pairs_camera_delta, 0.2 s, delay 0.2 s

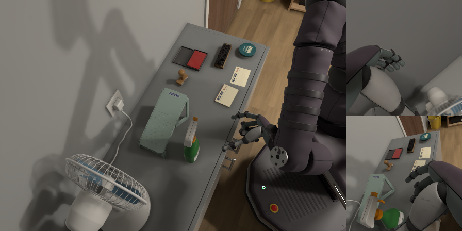R 178 51 801, -77 17 62, 36 -69 63, 82, tips 17 -25 137, 15 109 140, 7 35 80, -9 32 70, -22 32 62. L 177 334 556, -88 -30 38, 46 -76 46, 114, tips 15 24 137, 21 -109 141, 4 -109 140, -13 -110 136, -28 -111 118. Camera 1006, -8 -45 -89

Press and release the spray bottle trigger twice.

done
